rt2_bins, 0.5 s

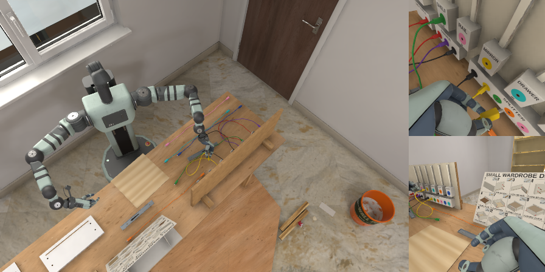R 503 -275 201, -38 69 -62, 87 49 1, 15, tips 12 21 104, 13 59 105, 5 37 62, -8 34 55. L 548 433 156, 68 -46 -58, -8 -82 56, 1, tips 13 -29 104, 14 -48 105, 6 -38 53, -8 -36 47. Base. Camera 1209 -29 1892, -41 26 -88, 46 89 5

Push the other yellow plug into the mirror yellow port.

0 128 128 128 128 128 128 208 128 128 128 128 128 128 128 128 128 128 128 128 140 185 120 96 156 201 255 128 128 128 128 128 128 128 128 128 128 128 128 128 128 128
